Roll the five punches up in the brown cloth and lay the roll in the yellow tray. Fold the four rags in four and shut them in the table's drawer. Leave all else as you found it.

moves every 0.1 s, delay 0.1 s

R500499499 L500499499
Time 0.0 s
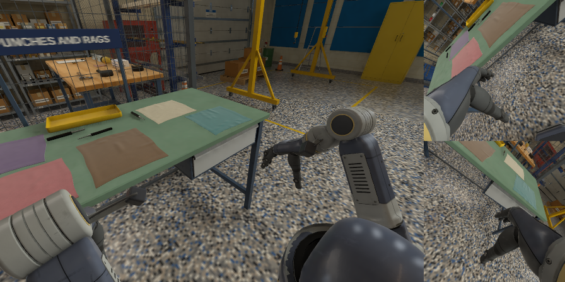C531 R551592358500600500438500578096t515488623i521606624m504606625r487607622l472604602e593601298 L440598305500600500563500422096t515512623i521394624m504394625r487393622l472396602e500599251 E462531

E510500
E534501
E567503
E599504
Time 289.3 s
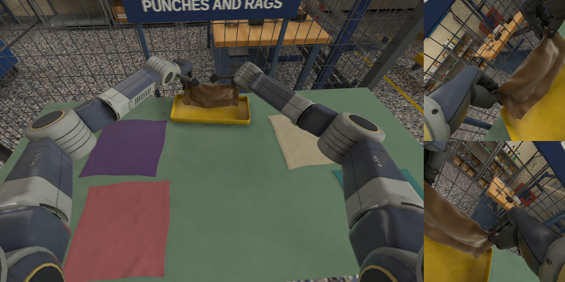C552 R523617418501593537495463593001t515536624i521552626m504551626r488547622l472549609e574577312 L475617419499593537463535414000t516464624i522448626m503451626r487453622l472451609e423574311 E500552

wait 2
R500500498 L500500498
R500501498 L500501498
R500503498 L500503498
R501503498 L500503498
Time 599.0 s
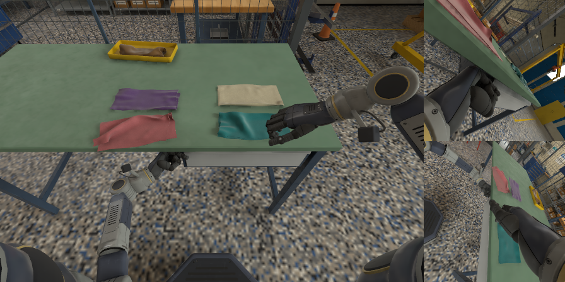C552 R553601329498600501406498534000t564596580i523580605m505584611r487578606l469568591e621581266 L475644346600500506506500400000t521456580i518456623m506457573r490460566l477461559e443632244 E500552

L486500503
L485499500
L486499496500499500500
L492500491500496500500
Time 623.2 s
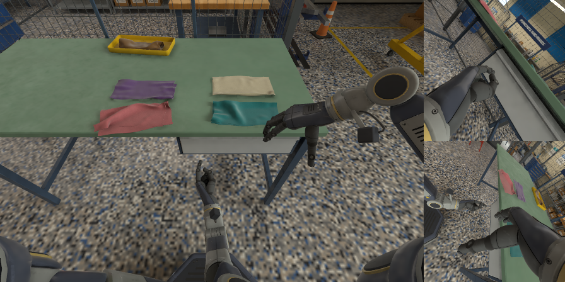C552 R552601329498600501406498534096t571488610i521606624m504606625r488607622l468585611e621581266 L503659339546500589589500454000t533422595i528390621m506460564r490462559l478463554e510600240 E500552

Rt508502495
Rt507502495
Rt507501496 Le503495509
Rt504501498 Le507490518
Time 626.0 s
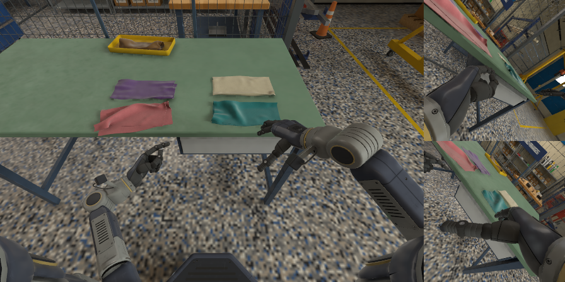C552 R546616336491598520457478588090t607500579i521606624m504606625r488607622l467588610e613602251 L463635335599508513513505401000t533422595i528390621m506460564r490462559l478463554e457631238 E500552

R496514501508509502500 L496487497507508513500
R496516500509509502500 L496486496507508513500
R496516500510509502500 L496486496507508513500
R496515500510509502500e475519470 L497487496507508513500
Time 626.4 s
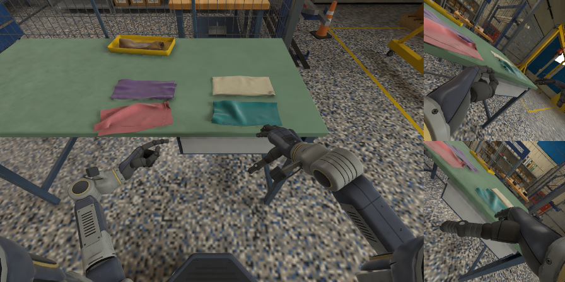C552 R545623337491594534471465589090t607500579i521606624m504606625r488607622l467588610e602614239 L461630333596527503498516401000t533422595i528390621m506460564r490462559l478463554e448632240 E500552

R496515500510508502500e482511473 L497487497507508513500
R497516501510508502500e484507476 L497487496506508513500
R497516501510509502500e488504481 L497487496506508513500
R496517500510509502500e498499489 L497487496507508512500
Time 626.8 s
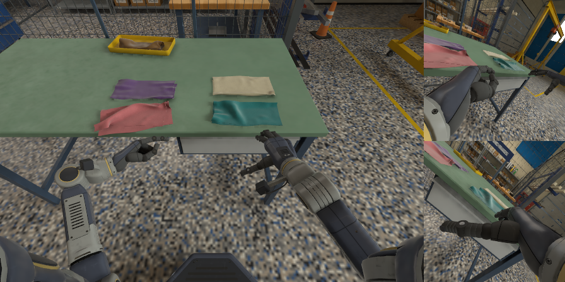C552 R543630338494587549484451586090t607500579i521606624m504606625r488607622l467588610e595617228 L459625331589546495482524404000t533422595i528390621m506460564r490462559l478463554e438631243 E500552

R495517500510509502500e505496497 L497486496507508512500
R496516501510508502500e504497502 L498486496507508513500
R496515501510508502500e500501503 L498487496506508513500
R496514502511507502500e497503504 L497487496506508513500
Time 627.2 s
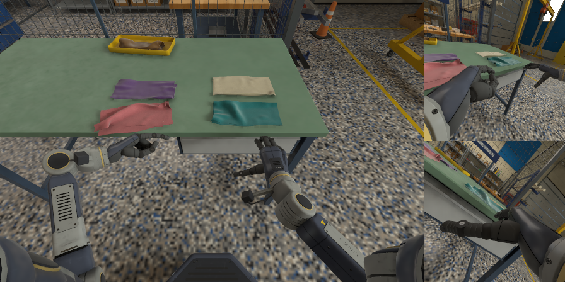C552 R542637339498579561497439579090t607500579i521606624m504606625r488607622l467588610e596617228 L458620330577563490465528410000t533422595i528390621m506460564r490462559l478463554e428629246 E500552

R495512503512504501500e497503505 L497487495507508513500
R494511504513501500500e500502508 L498487495507508513500e474489508
R494511504514500500500e502501514 L499487496507508513500e471487508
R494511505514500500500e503501518 L498487496506508513500
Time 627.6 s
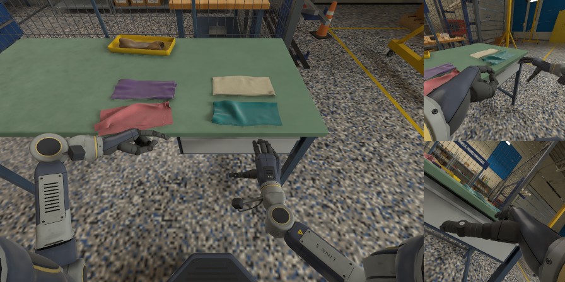C552 R539643342500564577500423564090t607500579i521606624m504606625r488607622l467588610e596618232 L456614328559580489447527420000t533422595i528390621m506460564r490462559l478463554e417625250 E500552

R493510505513500500500e501503522 L498488495506508513500
R494510505513500500500e499504523 L498488495507508513500
R494510505514500500500e494506522 L499487494507508512500
R494510505514500500500 L499487494506508512500
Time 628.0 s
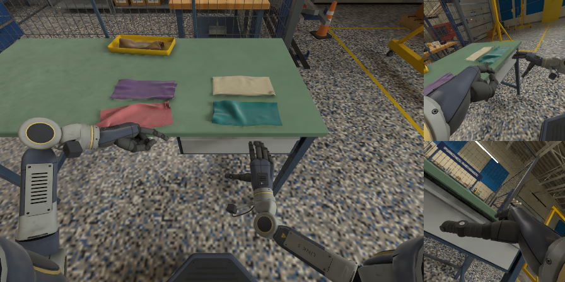C552 R536647345500547589499411547090t607500579i521606624m504606625r488607622l467588610e595619241 L455610326541591491433523429000t533422595i528390621m506460564r490462559l478463554e408619255 E500552

R494510505513500500500 L498488495506508513500
R495510504512500500500 L498489495506508512500
R495510504511500500500 L499490495505507511500
R495509505510500500500 L499491495505506510500
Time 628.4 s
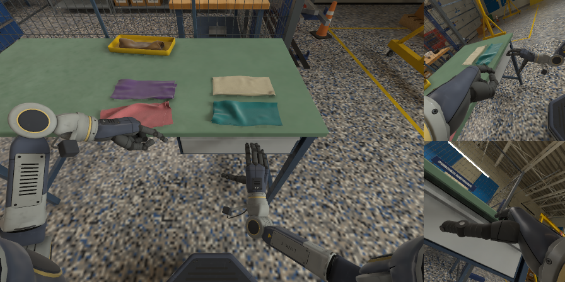C552 R534650347500532595499405532090t607500579i521606624m504606625r488607622l467588610e588624246 L453606325525597494423516438000t533422595i528390621m506460564r490462559l478463554e402613260 E500552

R496508504510500500500 L499491496505506509500
R496507503509500500500 L499492496504506509500
R496506503508500501500e477509502 L499493497504505508500
R497505503507500501500e477508501 L500494497504504507500
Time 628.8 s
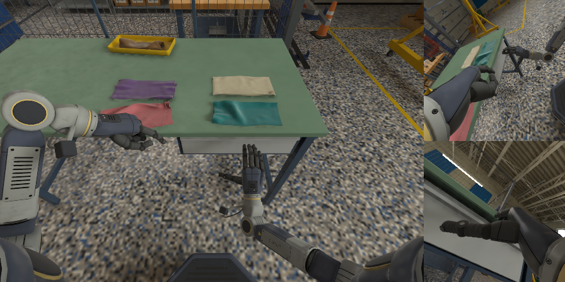C552 R532653349499517599500401517090t607500579i521606624m504606625r488607622l467588610e578628248 L452602323510600500416508446000t533422595i528390621m506460564r490462559l478463554e398608264 E500552

R498505502506500500500e480505502 L500494496503504506500
R498504500504500500500e485503503 L500495497502503504500
R499503499e493502501
hold
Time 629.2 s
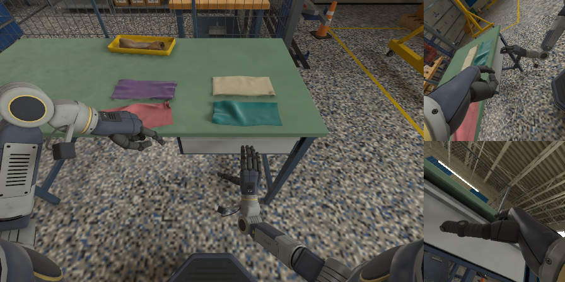C552 R531655350499512599500401512090t607500579i521606624m504606625r488607622l467588610e572630249 L452601323505600503414505450000t533422595i528390621m506460564r490462559l478463554e396605266 E500552

hold
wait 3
R502499500 L502500499
hold
hold
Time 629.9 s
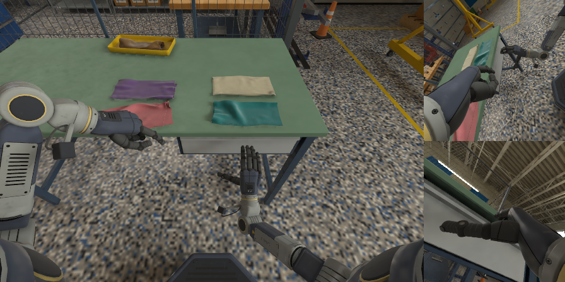C552 R531655350499512599500401512090t607500579i521606624m504606625r488607622l467588610e572629249 L452601323505600502414506449000t533422595i528390621m506460564r490462559l478463554e396605266 E500552

R501499499
hold
Ri500506498m500508499r499507498l504506498
Ri502509496m500513496r498513495l506509497
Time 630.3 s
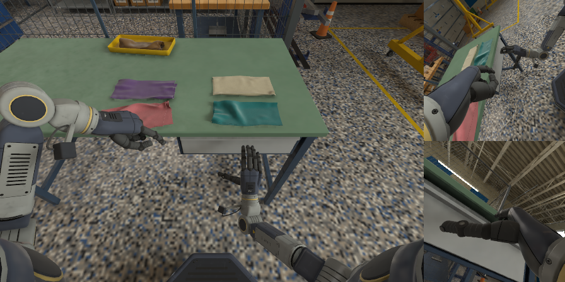C552 R531655350499512599500401512092t607500579i521607624m504608625r488608621l468589609e572629249 L452601323505600502414506449000t533422595i528390621m506460564r490462559l478463554e396605266 E500552

Ri502506497m500513496r497513495l504506498
Ri502505497m500513495r497512494l500505498
Ri502508495m500513494r498512493l498506497
Ri501510495m500513494r499512492l499505498
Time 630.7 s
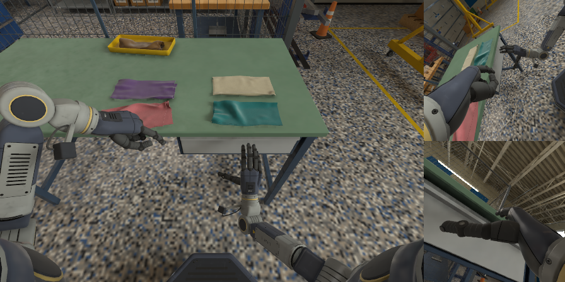C552 R531655350499512599500401512096t607500579i523614620m504623620r484623615l471596606e572629249 L452601323505600502414506449000t533422595i528390621m506460564r490462559l478463554e396605266 E500552

Ri501511493m500511494r499511492l499505498
Ri501510494m500508496r499511491l499505498
Ri501507495m500506497r499509492l499505498
Ri501508494m500505498r499506494l499505498
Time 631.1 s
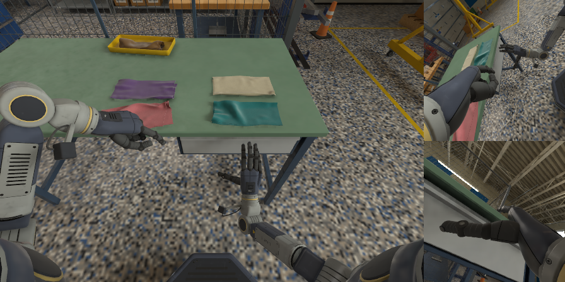C552 R531655350499512599500401512096t607500579i525630611m504638613r483640603l470602603e572629249 L452601323505600502414506449000t533422595i528390621m506460564r490462559l478463554e396605266 E500552

Rm500504498l499505497
Rm500504497l499505497
Ri500504496m500504497l498506496
Ri500504496
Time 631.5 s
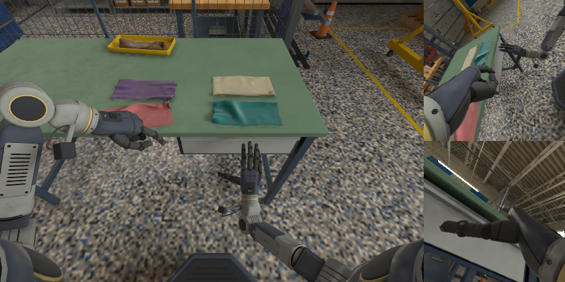C552 R531655350499512599500401512096t607500579i526634607m504642610r482642600l469608600e572629249 L452601323505600502414506449000t533422595i528390621m506460564r490462559l478463554e396605266 E500552

R501499498498500500500i500504496m500503499l498504497
R501499496495500500500m500502499l499504497
R501499494492500500500i501504496m500503499l499504497
R500500493490500500500i501504495m500503497l499504497e517495491
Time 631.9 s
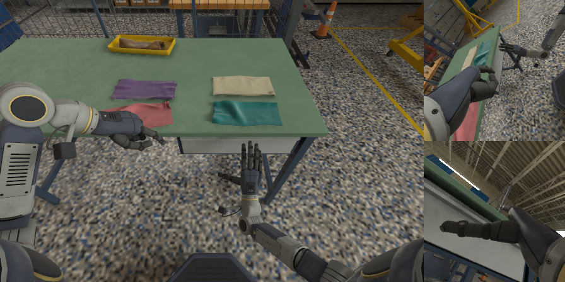C552 R532655349499517598500402517096t607500579i525637605m504646608r482642600l467613596e576628247 L452601323505600502414506449000t533422595i528390621m506460564r490462559l478463554e396605266 E500552

R500501493489500500500m500504497l499504497e518494491
R500500493488500500500i500504495l499504497e519493493
R500500492487500500500e519492494
R500500492487500500500e519491497
